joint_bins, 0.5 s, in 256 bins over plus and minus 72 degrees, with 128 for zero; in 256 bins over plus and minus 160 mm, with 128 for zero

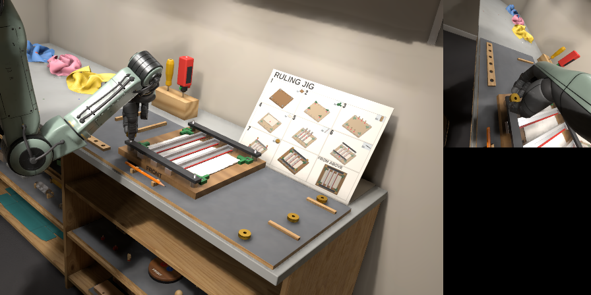R joints 16 1 127 37 -109 -51, 461 22 853, 0 1 -100, 59 81 1, 21, tips 20 34 149, 30 74 150, 8 75 150, -13 52 67. Torso joints 591. Base. Camera -349 -937 1406, 72 55 -42, 64 -75 12

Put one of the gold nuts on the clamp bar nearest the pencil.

127 128 127 127 129 128 15 128 128 128 128 128 128 128 128 128 128 128 128 128 128 128 128
